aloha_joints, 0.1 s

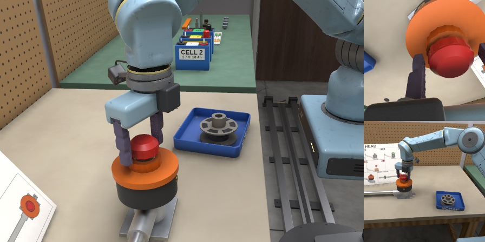R joints -31 47 28 68 -45 82 -119, 504 445 144, 0 1 -100, 45 89 1, 62. Torso joints 513. Camera 382 917 426, 14 -87 -46, -99 -14 -3
[-0.538, 0.827, 0.490, 1.181, -0.780, 1.434, -2.071, 0.85, 0.513]

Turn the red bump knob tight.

[-0.528, 0.849, 0.518, 1.146, -0.816, 1.465, -2.262, 0.30, 0.513]
